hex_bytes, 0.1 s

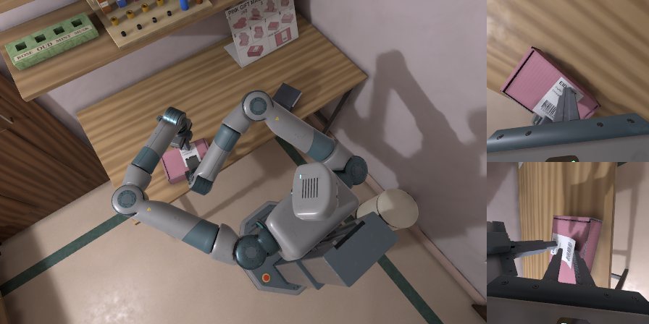R -213 1103 454, -27 73 63, 29 68 -67, 27. L -250 1122 534, -1 100 0, 28 0 96, 0. Base. Camera 1205, 1 92 38, 100 -1 0

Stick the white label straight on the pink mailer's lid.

8D47CA781763800804B597EE7E379C800800800FFF800800800
